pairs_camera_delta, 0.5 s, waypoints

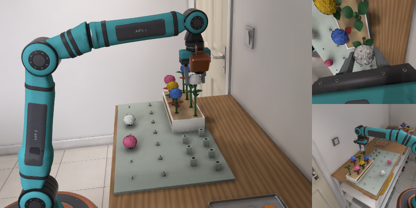R 151 -91 1181, 6 92 39, 99 -10 7, 52. Camera 595, -7 -92 -39

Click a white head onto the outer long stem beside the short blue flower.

position x=+0 y=+10 z=+4 grip=-7
